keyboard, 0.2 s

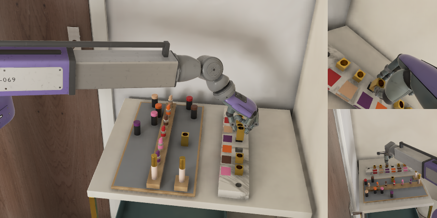R 235 726 998, 0 100 0, 99 0 -16, 17, tips 15 30 122, 23 62 123, 6 62 123, -8 28 65, -17 31 56. Base. Camera 1619, 0 55 83, 100 0 0

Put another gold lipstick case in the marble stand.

> d1 f1 w1 e1 x15
